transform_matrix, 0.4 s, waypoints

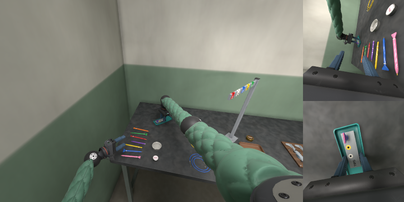R 965 -595 17, -1 9 -100, 100 3 0, 36. L 776 -170 142, 32 -94 -13, -6 12 -99, 56. Camera 146 -46 849, 75 -39 -54, -46 -89 0
right matrix: -0.032 0.999 -0.006 0.965 0.995 0.032 0.091 -0.595 0.091 -0.003 -0.996 0.017; gripper: 0.036
left matrix: -0.944 -0.063 0.324 0.776 -0.330 0.117 -0.937 -0.170 0.021 -0.991 -0.131 0.142; gripper: 0.056

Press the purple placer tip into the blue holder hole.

right matrix: -0.032 0.999 -0.005 0.964 0.995 0.032 0.090 -0.594 0.090 -0.002 -0.996 0.045
